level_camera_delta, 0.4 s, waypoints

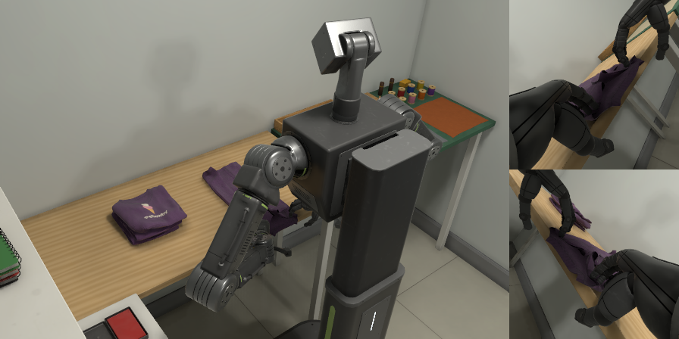R 187 1179 1338, -44 88 15, -84 -47 29, 47, tips 12 10 104, 18 69 105, 3 70 106, -11 70 102, -23 72 92. L 66 1179 1249, -1 88 47, 2 47 -88, 48, tips 13 -9 105, 18 -69 105, 4 -70 105, -11 -70 102, -23 -71 92. Base. Camera 1181, 2 59 81, 100 -3 0

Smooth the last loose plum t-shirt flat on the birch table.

R500502498503500511493t501505500i500497500m500497499r500493500l500493500 L502501499511500501494t500495500i500502500m500502500r500506500l500507500 B500500500
